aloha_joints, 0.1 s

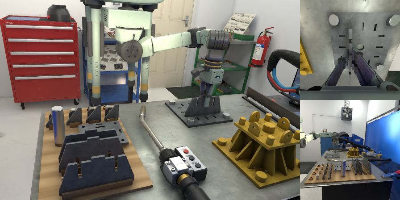R joints -90 101 79 116 75 95 63, 591 219 76, -1 0 -100, -100 1 1, 6. Torso joints 592. Base. Camera 1265 -314 432, -84 36 -40, 36 93 8
[-1.578, 1.756, 1.383, 2.026, 1.318, 1.659, 1.103, 0.05, 0.592, 0.000, 0.000, 0.000]

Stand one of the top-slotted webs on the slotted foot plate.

[-1.579, 1.754, 1.385, 2.027, 1.320, 1.657, 1.103, 0.14, 0.592, 0.000, 0.000, 0.000]
